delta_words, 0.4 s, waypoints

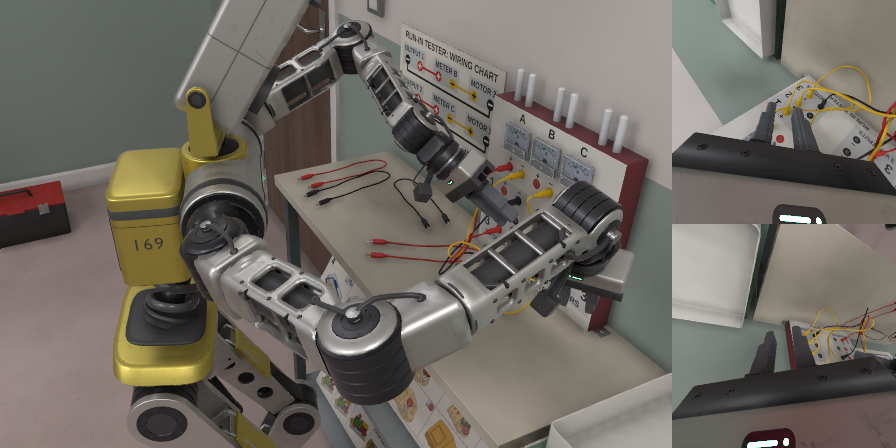R 321 564 719, 24 88 41, -86 0 50, 23. L 277 578 966, 73 60 -34, -23 67 70, 23. Base. Camera 798, -1 52 85, 100 1 0

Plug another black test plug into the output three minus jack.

R left 1 away 1 tipaway 0 L left 38 up 6 away 69 tipaway 10 cw 22 tipleft 1 B500500500
